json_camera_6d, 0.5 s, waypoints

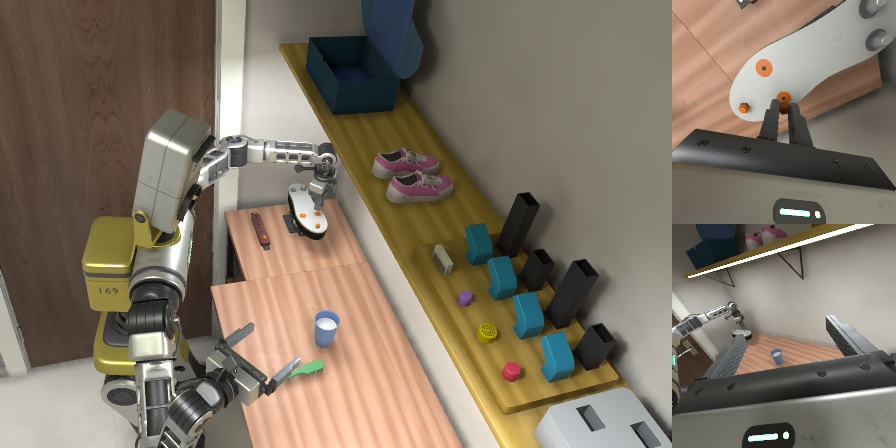R -127 239 1239, 60 -41 69, 78 48 -40, 110. L -57 -64 2125, -14 73 67, 42 -57 71, 14. Base. Camera 2315, 14 -74 -66
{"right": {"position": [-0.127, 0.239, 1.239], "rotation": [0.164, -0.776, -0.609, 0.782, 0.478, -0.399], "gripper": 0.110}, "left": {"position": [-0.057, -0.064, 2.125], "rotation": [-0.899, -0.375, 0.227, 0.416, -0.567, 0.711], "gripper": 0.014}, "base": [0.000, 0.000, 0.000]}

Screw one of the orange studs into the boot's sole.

{"right": {"position": [-0.127, 0.239, 1.239], "rotation": [0.163, -0.776, -0.609, 0.782, 0.478, -0.399], "gripper": 0.110}, "left": {"position": [-0.060, -0.047, 2.141], "rotation": [-0.898, -0.376, 0.228, 0.418, -0.566, 0.711], "gripper": 0.000}, "base": [0.000, 0.000, 0.000]}
